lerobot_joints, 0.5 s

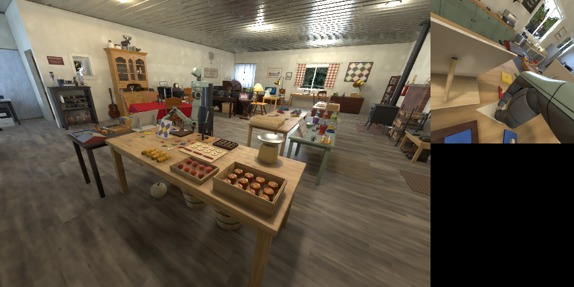R joints 27 4 133 -8 -99 9, 482 -215 105, 2 -1 -100, 76 -65 2, 0, tips 20 42 148, 22 69 150, 8 53 80, -14 49 71. Torso joints 598. Base. Camera 1854 1595 756, -76 -53 -38, -59 81 3
{"j1.pos": 26.8, "j2.pos": 3.9, "j3.pos": 133.0, "j4.pos": -8.4, "j5.pos": -99.5, "j6.pos": 9.3, "grip.pos": 0, "thumb_x.pos": 19.6, "thumb_y.pos": 42.4, "thumb_z.pos": 148.3, "index_x.pos": 21.8, "index_y.pos": 69.0, "index_z.pos": 150.1, "middle_x.pos": 7.9, "middle_y.pos": 52.9, "middle_z.pos": 80.0, "ring_x.pos": -14.0, "ring_y.pos": 49.1, "ring_z.pos": 71.3, "t1.pos": 598.0, "forward.pos": 0.0, "left.pos": 0.0, "turn_left.pos": 0.0}

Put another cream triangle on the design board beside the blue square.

{"j1.pos": 5.4, "j2.pos": -5.0, "j3.pos": 138.9, "j4.pos": -23.6, "j5.pos": -102.2, "j6.pos": 28.3, "grip.pos": 0, "thumb_x.pos": 20.4, "thumb_y.pos": 48.0, "thumb_z.pos": 146.9, "index_x.pos": 22.6, "index_y.pos": 64.3, "index_z.pos": 148.7, "middle_x.pos": 7.9, "middle_y.pos": 52.8, "middle_z.pos": 80.7, "ring_x.pos": -14.0, "ring_y.pos": 49.1, "ring_z.pos": 71.3, "t1.pos": 598.1, "forward.pos": 0.0, "left.pos": 0.0, "turn_left.pos": 0.0}
